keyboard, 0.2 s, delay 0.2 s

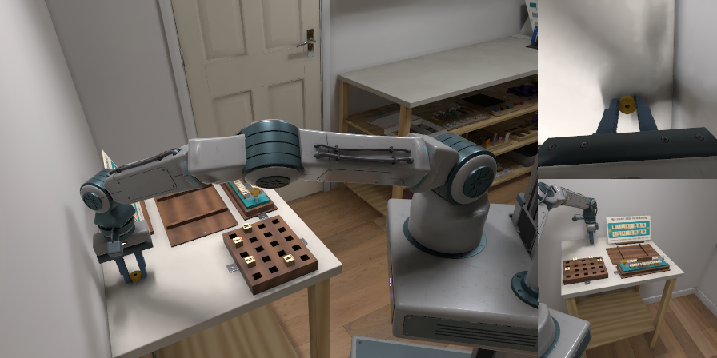R -352 598 634, 0 100 0, -93 0 -38, 25. Base. Camera 615, -4 51 86, 100 8 0

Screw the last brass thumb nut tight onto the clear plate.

> d4 r32 w10 x25
